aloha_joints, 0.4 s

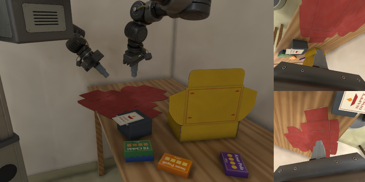R joints 78 36 -96 122 -68 -27 79, 458 -156 226, 23 23 -94, -97 0 -24, 0. L joints 65 24 -101 123 -35 -51 62, 413 -11 208, 38 -55 -74, 91 7 41, 0. Torso joints 890. Base. Camera -267 -739 475, 74 58 -34, 62 -79 0
[1.137, 0.424, -1.760, 2.147, -0.614, -0.890, 1.084, 0.00, 1.364, 0.624, -1.674, 2.129, -1.184, -0.468, 1.371, 0.00, 0.890, 0.000, 0.000, 0.000]

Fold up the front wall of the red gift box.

[1.313, 0.476, -1.929, 2.155, -0.810, -0.725, 1.264, 0.00, 1.365, 0.625, -1.674, 2.130, -1.184, -0.467, 1.370, 0.00, 0.890, 0.000, 0.000, 0.000]
